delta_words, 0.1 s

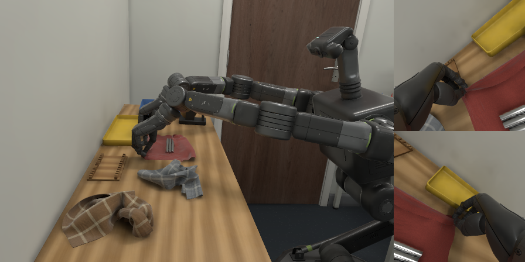R -171 408 1188, -5 100 0, -100 -5 -5, 0, tips 18 47 122, 26 55 125, 3 47 121, -10 43 56, -22 42 51. L -154 408 970, -6 100 -1, 100 6 5, 0, tips 18 -45 122, 27 -54 126, 5 -43 121, -10 -43 56, -22 -42 51. Base. Camera 1231, 2 32 95, 100 -6 0

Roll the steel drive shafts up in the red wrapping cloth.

R right 0t500515492i496490496m503499499r500499502l501499501 L right 0t500483491i494512494m500501498r500500502l501501501 B500500500
